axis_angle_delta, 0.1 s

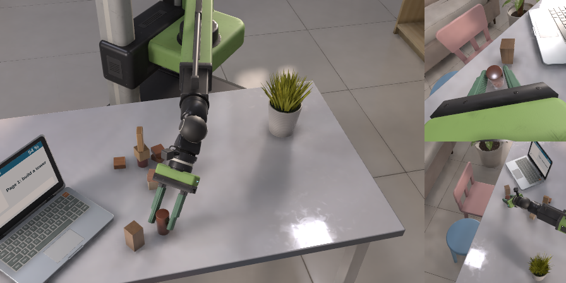R 401 -723 544, 11 -74 -66, -99 -14 0, 43. Camera 931 -1381 1622, -37 63 -68, 85 53 3

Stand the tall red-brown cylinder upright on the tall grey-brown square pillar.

position: 0.0 0.0 0.0; gripper: 0.0
